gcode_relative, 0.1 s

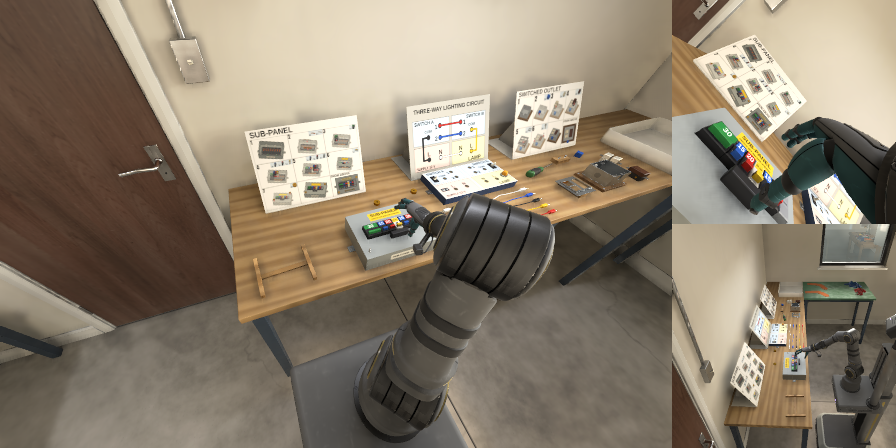R 429 -226 145, 46 -3 -89, 89 6 45, 78, tips 13 -6 105, 20 85 105, 5 84 107. Base. Camera 14 133 681, 64 -22 -74, -32 -95 0

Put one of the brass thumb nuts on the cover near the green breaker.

G91 G1 X0.0 Y0.0 Z0.0 A0.0 B0.0 C0.0 S80.6
